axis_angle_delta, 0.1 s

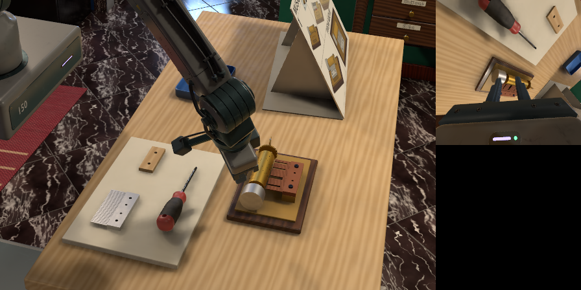R 612 -96 117, 0 45 -89, -61 70 36, 30. Base. Camera 824 -1094 898, -20 79 -58, 96 27 4

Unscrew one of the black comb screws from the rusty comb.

position: 4.2 2.9 -0.4; rotation: -0.50 0.30 -0.81 23.7; gripper: 2.3
base: 0.0 0.0 0.0
